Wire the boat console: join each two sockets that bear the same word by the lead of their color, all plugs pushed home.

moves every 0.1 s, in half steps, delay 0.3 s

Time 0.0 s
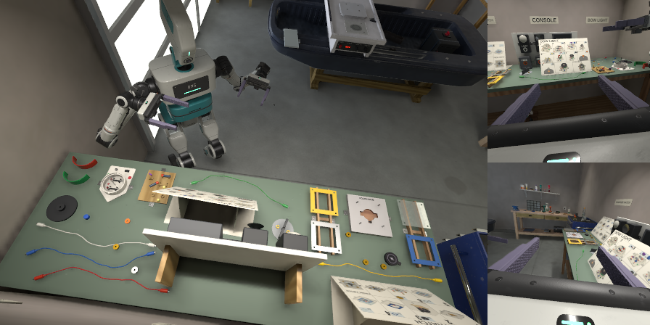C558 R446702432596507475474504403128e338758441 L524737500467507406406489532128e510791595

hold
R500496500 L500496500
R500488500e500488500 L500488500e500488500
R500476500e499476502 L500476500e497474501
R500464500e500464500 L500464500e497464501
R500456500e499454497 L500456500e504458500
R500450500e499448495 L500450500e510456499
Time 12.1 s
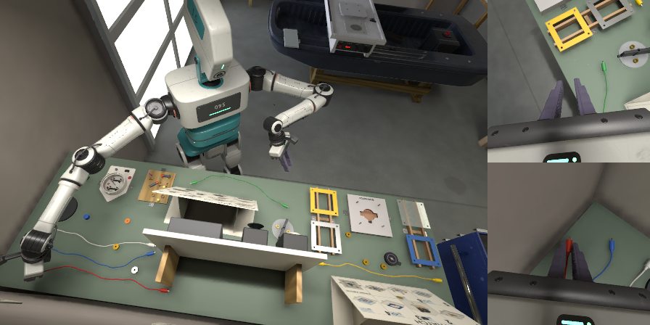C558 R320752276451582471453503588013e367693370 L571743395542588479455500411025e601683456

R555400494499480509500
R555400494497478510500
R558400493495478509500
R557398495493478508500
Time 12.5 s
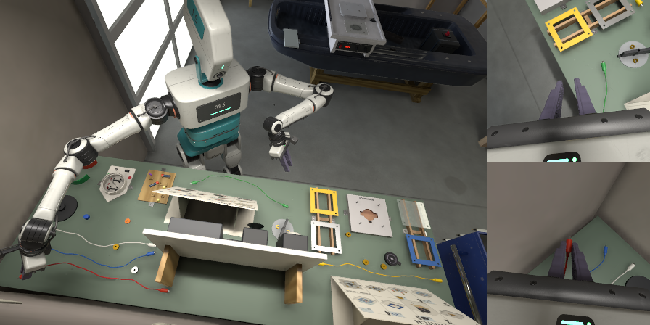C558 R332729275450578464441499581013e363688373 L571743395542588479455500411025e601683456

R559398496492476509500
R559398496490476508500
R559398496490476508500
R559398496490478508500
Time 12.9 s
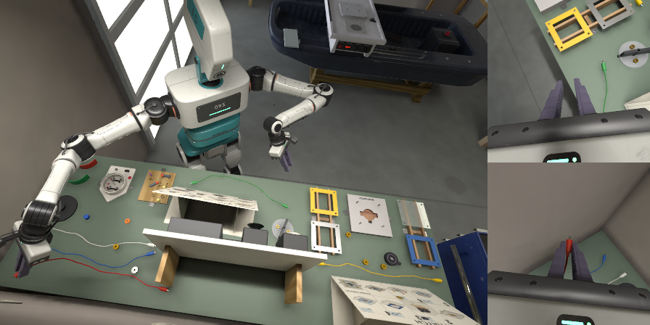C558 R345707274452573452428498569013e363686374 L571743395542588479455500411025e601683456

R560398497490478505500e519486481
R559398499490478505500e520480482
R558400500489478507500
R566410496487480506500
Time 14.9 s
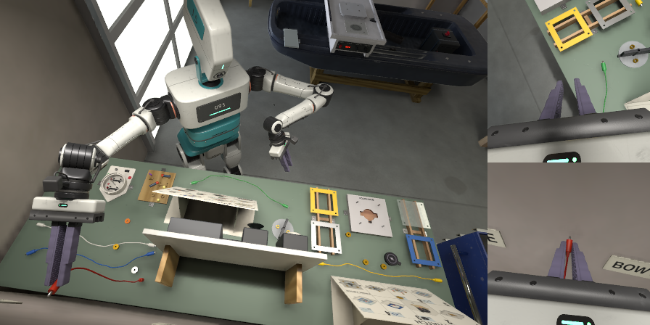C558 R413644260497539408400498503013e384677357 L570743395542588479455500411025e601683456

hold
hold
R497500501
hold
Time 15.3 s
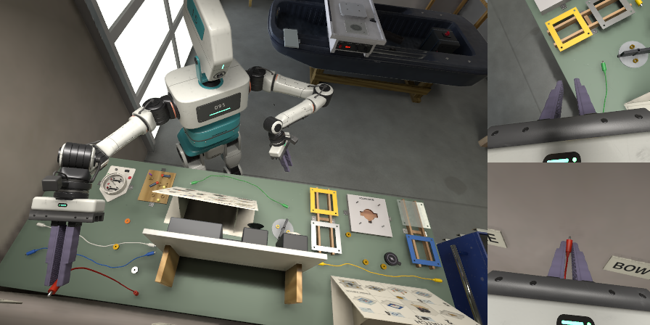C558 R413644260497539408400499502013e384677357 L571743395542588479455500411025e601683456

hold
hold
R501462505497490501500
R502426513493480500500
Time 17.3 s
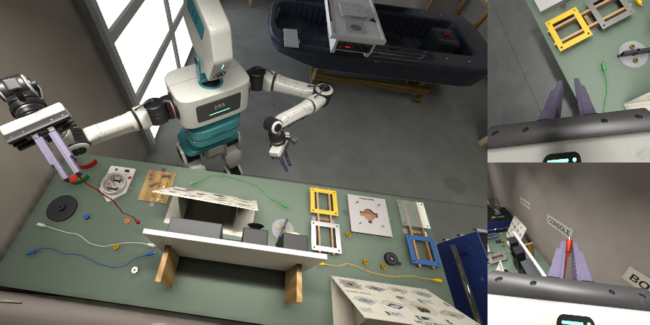C558 R415624319567525430428500430013e358680380 L571743395542588479455500411025e601683456

R528502624504470500500
R532502617505472503500e513492482
R542502600506474506500e527480460
R554502584506476506500
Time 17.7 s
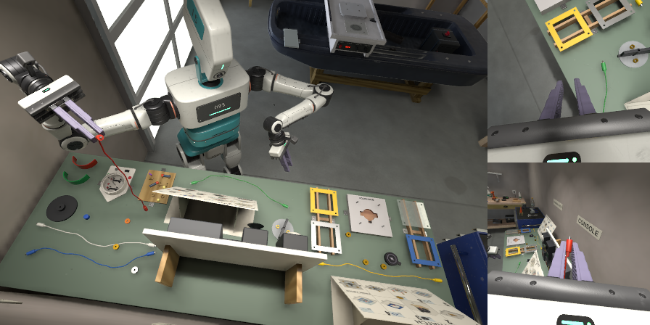C558 R419624348582526449446501416013e356681384 L571743395542588479455500411025e601683456

R567502571506480506500
R572500562505482508500
R575500555505484508500
R578500549506488509500
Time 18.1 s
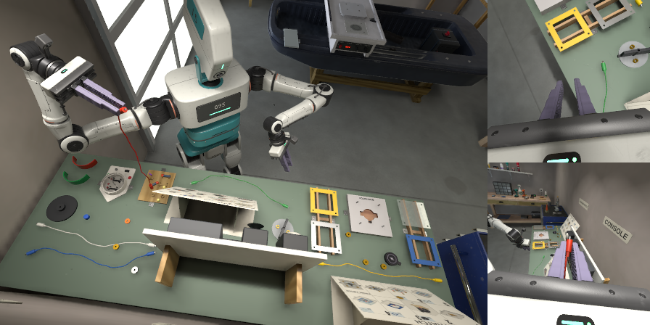C558 R429624370588531465462503407013e363675375 L571743395542588479455500411025e601683456

R585502537505490510500
R597502521503492511500
R611502502504496512500
R619502488504498512500
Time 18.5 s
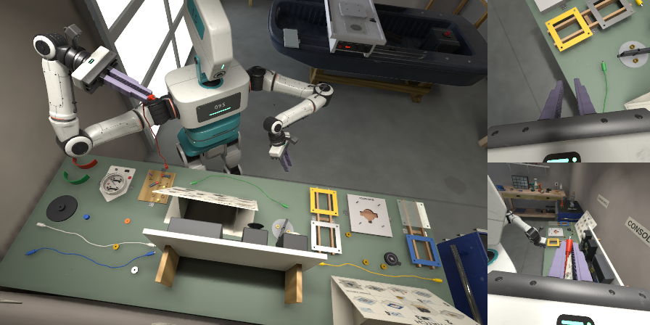C558 R446625381589538475472504404013e375664366 L570743395542588479455500411025e601683456

R623502483504498512500
R622502480504502512500
R623502479504504512500
R623502479504504512500
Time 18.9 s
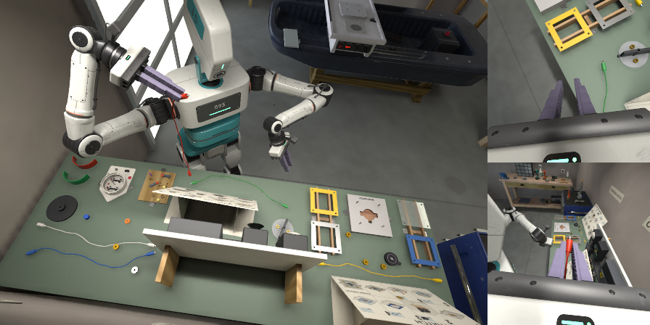C558 R471625382585548479474504403013e393653359 L571743395542588479455500411025e601683456

R621502478503506514500
R617502477505506515500
R607502478506508513500
R593504477506508513500
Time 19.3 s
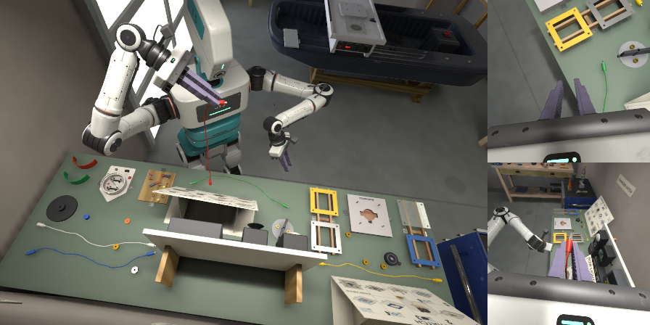C558 R498626378578559479471505404013e414643359 L571743395542588479455500411025e601683456

R578506479506508513500
R567510482506508513500
R560526482507508511500
R556548485509508512500
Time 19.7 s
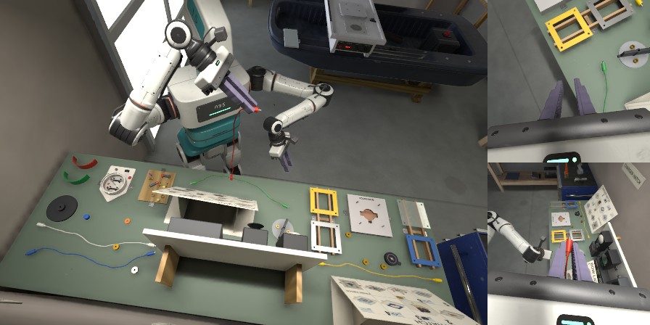C558 R521628374569569479466505406013e433636364 L571743395542588479455500411025e601683456

R549568485509508512500
R537580490508508514500
R511582497509506512500
R485576505511506513500
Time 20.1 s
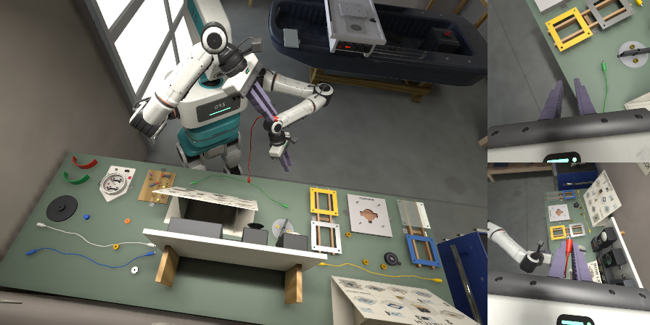C558 R534636371560577479459507409013e444637367 L571743395542588479455500411025e601683456

R459566510511506513500
R443558517511506513500 L496500500
R431552521512506512500e445504483 L480502498502500504500
R424548524512508512500e437500488 L458506493505498508500e486488466
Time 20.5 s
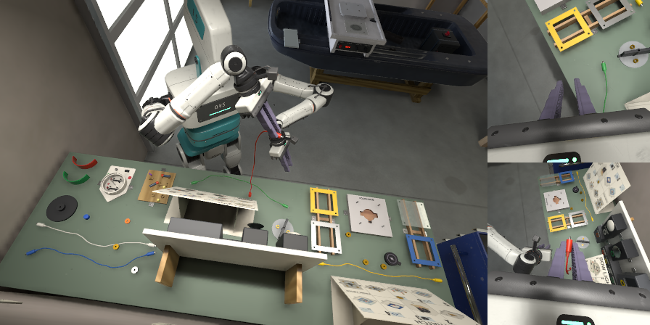C558 R535653371551584481454508412013e444643362 L571743395542588479455500411025e601683456

R419550526509508512500 L426510488505494510500e467474435
R417556525509506512500 L404516481507492511500e452468417
R414562525512508512500 L397524477506492509500e438484406
R413566527512508512500 L396530474504492505500e432508407
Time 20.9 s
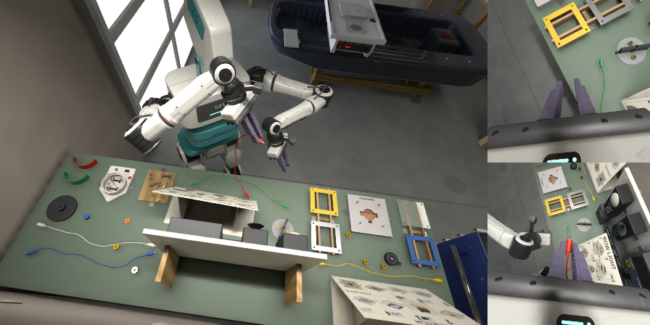C558 R520665375543589485448511415013e432645358 L564744394539590482456500410025e597680448

R412566529510510511500 L399538474501492503500e425518415
R415566528508510510500 L405546471497494501500
R424558522507510511500 L409546468493496496500
R436546517507512511500 L417548471492496493500
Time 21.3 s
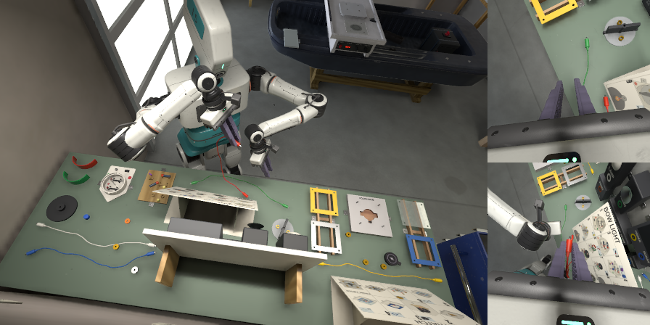C558 R501679381535593489442512419013e419652353 L541749388535593488462502407025e582680427

R457530509506514509500 L435540479494498491500
R478514501505514508500 L459524487496500491500
L481512493
R500500500501502503500 L494504499498500499500
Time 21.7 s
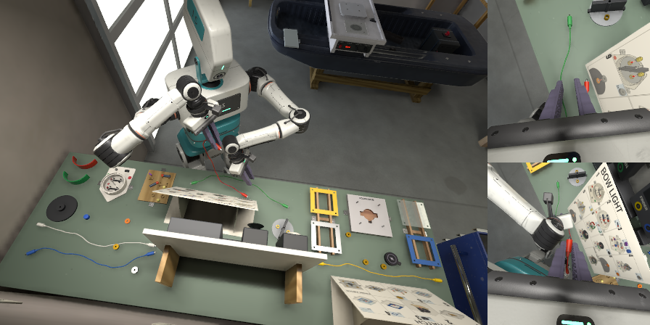C558 R485691385527596491434512426013e409657353 L522760381540591486466500406025e564686413

hold
hold
L503516483490512508497
L504534467482522515500
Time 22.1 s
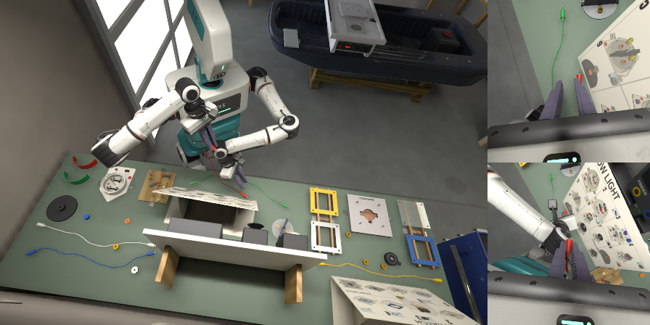C558 R483692385524597491430511429013e410656353 L518762380543589485466500406025e560687411

L505548468482524515500
L502554473484522511500
L500542484490512508500
L500524496
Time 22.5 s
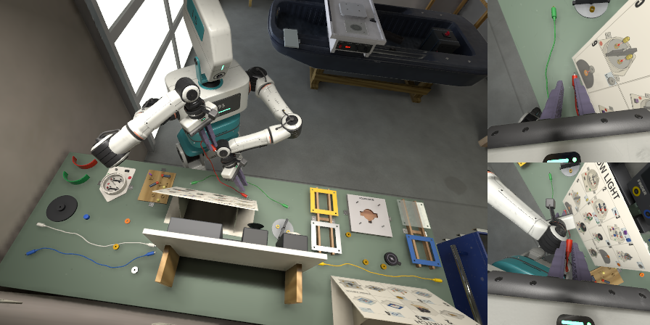C558 R483692385524597491430511429013e410656353 L519767376535590473457490410022e566690415

L500512500
L500506500
hold
L500504500500500500478
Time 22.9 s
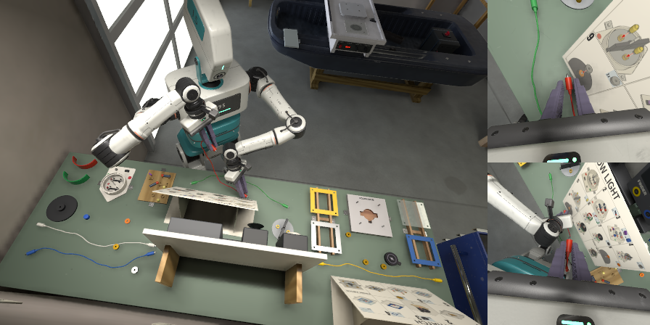C558 R483692385524597491430511429013e410656353 L519775373529589465451482415022e569693417

hold
hold
hold
hold
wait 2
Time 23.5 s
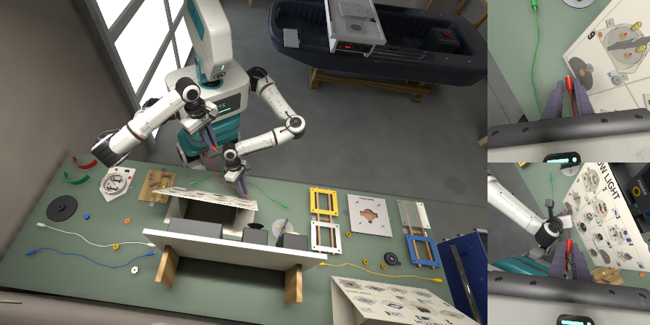C558 R483692385524597491430511429013e410656353 L519775373529589465451482415014e569693417

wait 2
R503500495498502499500 L501492498500502500500
R506500490496502500500 L501478498500504500500
R515500483491502499500 L503452499501508498500
R523502474487502499500 L511430502502512497500e518450509
R530502467480502498500 L532418498502516497500e538436526
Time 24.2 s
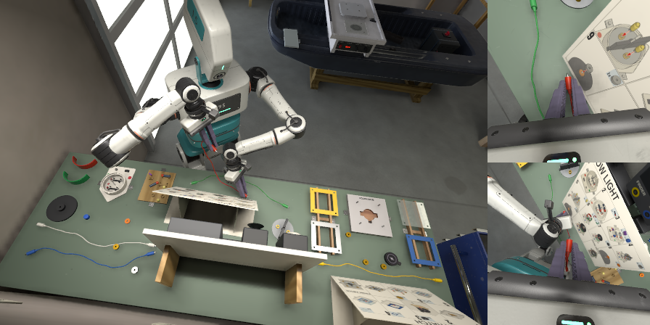C558 R484692384524597490429510430013e410656353 L519773373528589464449482416013e570692417

R536502463479502496500e515478507 L553420497502518497500
R540502461479502496500e513474513 L574430498502520497500
R538502460479502496500e517478510 L583434499502520497500
R536502461479502496500 L581432498500518496500
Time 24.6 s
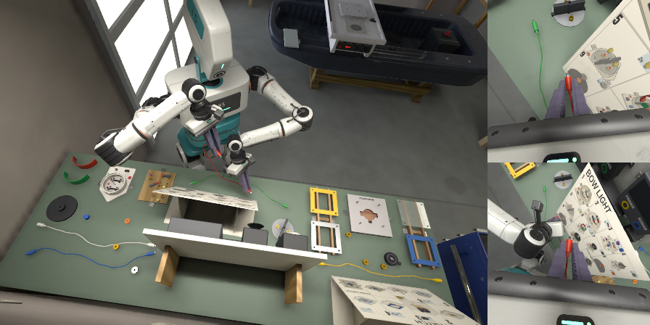C558 R490692377525594477428502430013e414653353 L526756373526589462439484422013e577680423

R536502461479502496500 L577430497500518496500
R536500461479502496500 L572424497499520497500
R536500461478500498500 L569420498499520497500
R536500461476500497500 L567418498499520497500
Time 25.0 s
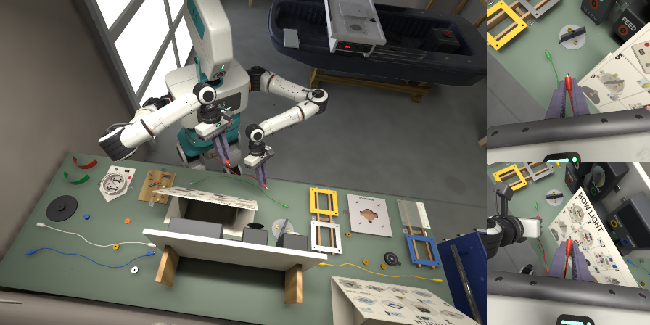C558 R498693368527589462427492432013e419649355 L543741372522589459428487432013e591672440

R534500462478500498500 L562422498499518497500
R528500470482500499500 L549438497499514497500e512482545
R520500479488500500500 L533458499501510498500
R509500489494498499500 L514480499501506498500
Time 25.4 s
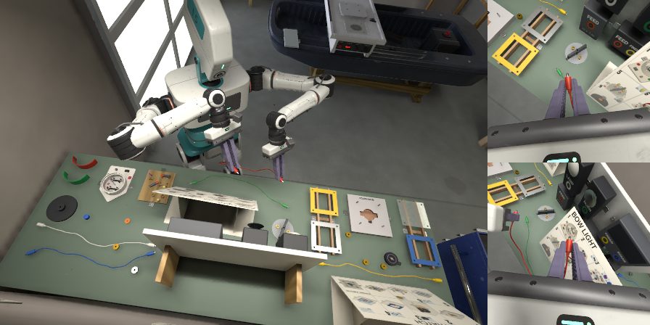C558 R507693360528580447427482434013e425648355 L558723372517588455418487444013e599667456

hold
L500500500
L500500500
B499500501
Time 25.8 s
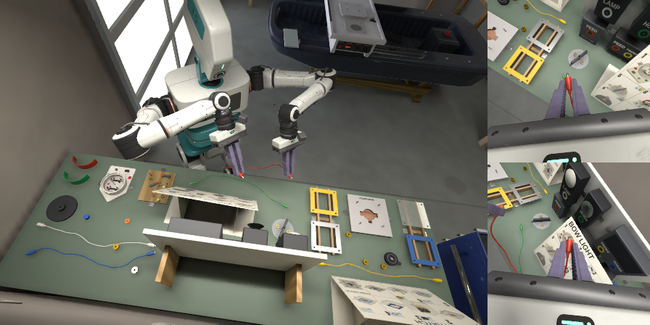C558 R509693357529577443427479435013e427648355 L562718372515588455416488448013e600666460

B497500507
B492500519
L501500503 B486500533
R502498504 B480499545
B476499555
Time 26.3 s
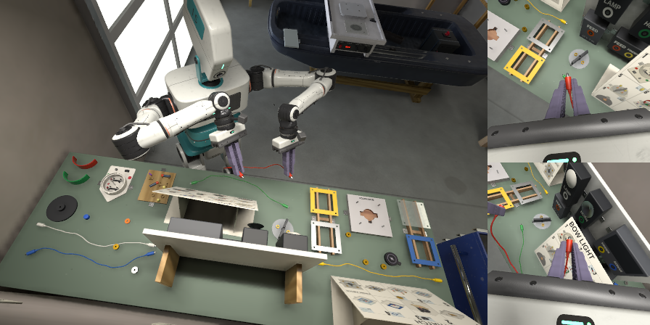C558 R510693358530577444428479434013e429648356 L563718374516588455416488446013e599665465

L501498503 B473498564
B471498569
R501500503 B470498572
B470498572
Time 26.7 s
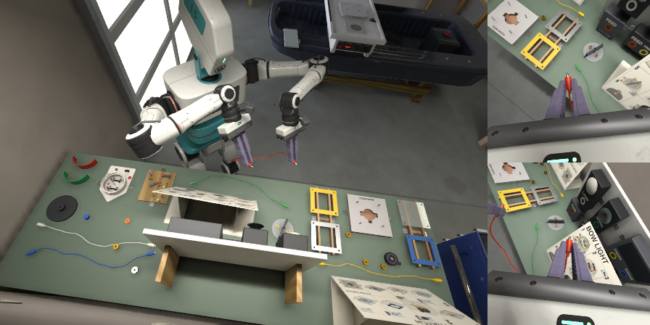C558 R521693373537577449439479424013e442648359 L571718397523588458425488435013e591666495

B471498570
B473498565
B476499557
R499500497 B480499548
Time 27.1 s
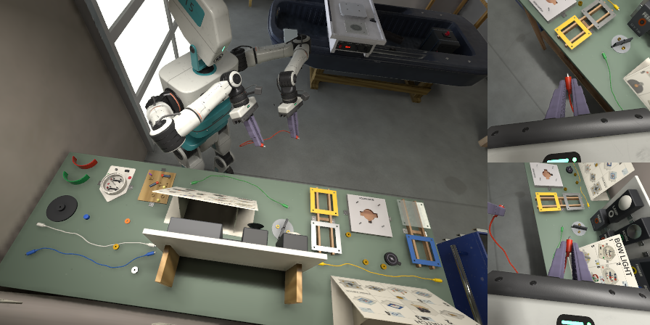C558 R532693398548577458457479412013e458648366 L575717432531588464441488420013e574666532

L501502498 B485499536
B490500523
L500502496 B496500510
R499500497 B504500504
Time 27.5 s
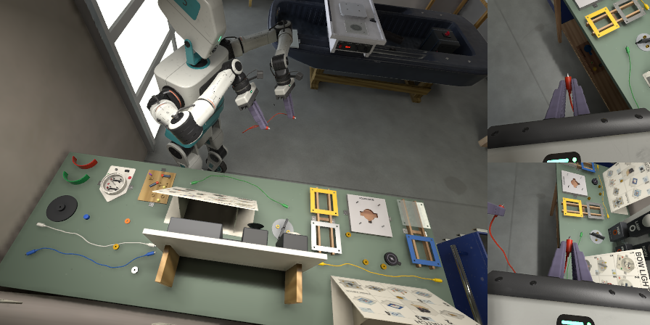C558 R536693418554577466472479406013e468648373 L573717459537588470456488411013e557666555

B513500506
B523500511
L503502499 B531501517
B539501522
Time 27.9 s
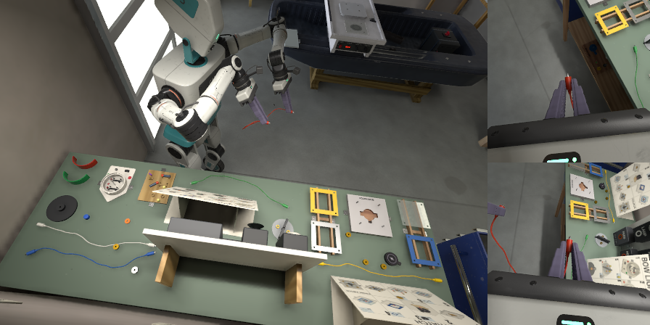C558 R537693421556577468475479405013e471648373 L573717463538588471459488410013e556666557

B547501526
R503502499 B554501529
B559502531
B563502534
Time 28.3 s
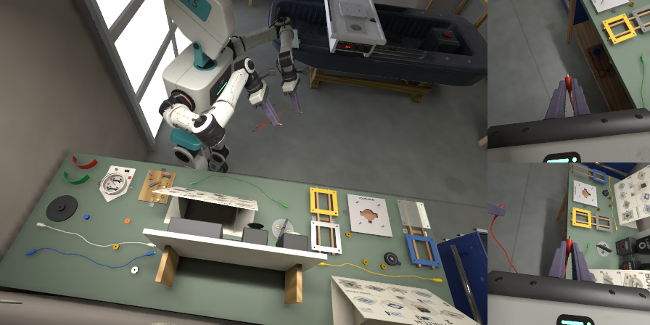C558 R555693420557577472481479404013e494648368 L588717464540588473464488407013e567666557

R501500503 L501500503 B565502536
B567502537
B567502536
B566502536
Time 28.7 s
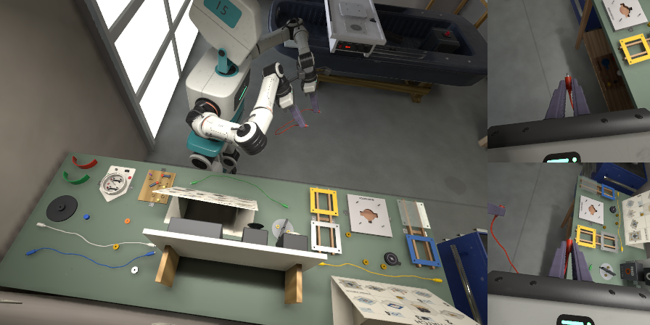C558 R586693420560577478491479403013e532648362 L614718467542588477473488404013e584666558

B563503535
B560502532
B555501529
B548501526
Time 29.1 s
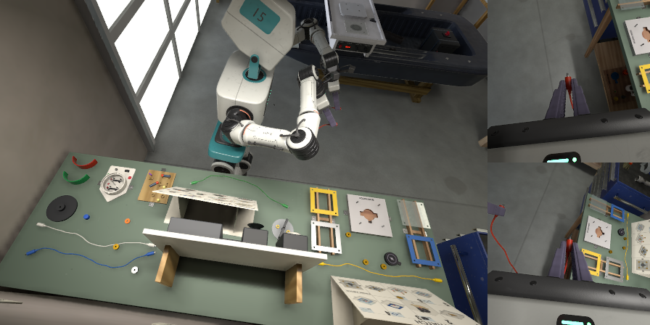C558 R620693424562577485502479402013e572648361 L643718475544588482484488402013e602666561

B541501523
R497498501 L497498501 B533501518
L498498499 B524501513
B514500508
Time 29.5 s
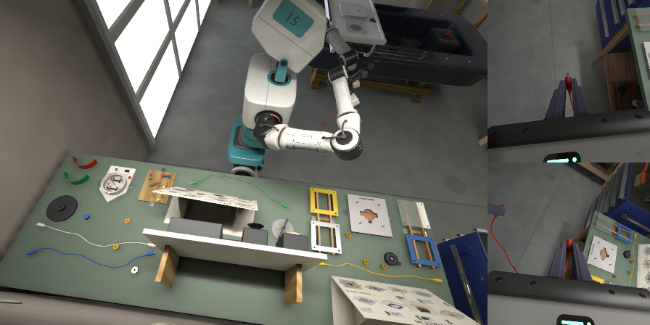C558 R646693430563577490510479403013e602648363 L665718482545588486493488401013e616666565

B505500503
B500500497
B499500489
B499500482
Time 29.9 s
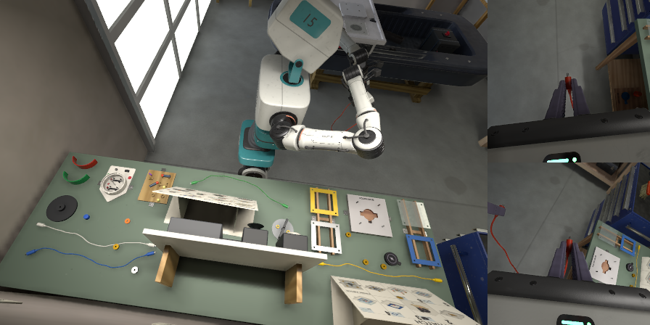C558 R657693434563577492514479403013e612648364 L673718486546588488497488401013e620666566

B499500475
R499500497 L501500498 B498500468
L499500497 B498500461
B497500454
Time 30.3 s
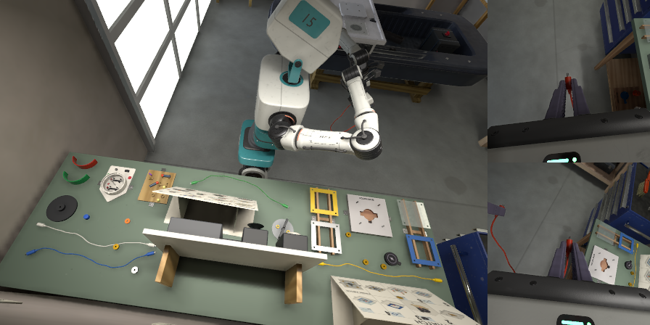C558 R655693429563577490510479403013e606648361 L674718481545588486493488401013e625666562

B497500448
R498500499500502500500 B496500443
B496500438
B495500433
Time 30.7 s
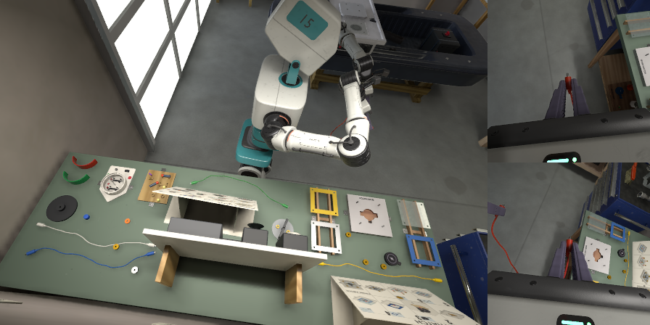C558 R648693415561577482497479402013e590648353 L674718464543588480480488403013e637665550

B495501429
L499500497 B495501426
B495500423
B494500421
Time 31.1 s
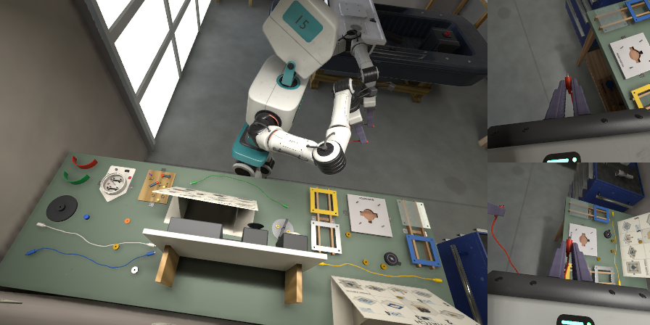C558 R636693396556577470477479405013e566648347 L671718439538588472461488409013e652665529

B494500420
B495501419
B495501418
B494500418
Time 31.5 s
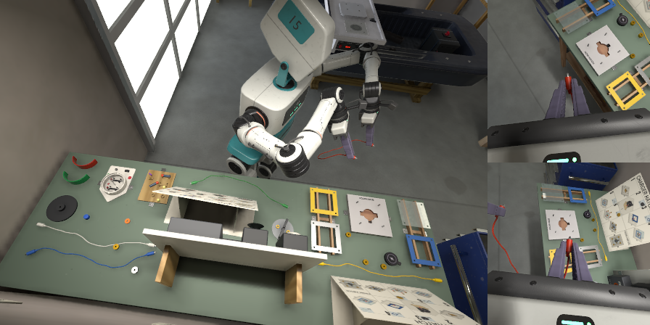C558 R615693376547577457455479413013e536648345 L660718410531588464440488420013e663665501

R498500499 B494500420
B495500422
B495501425
B495501428
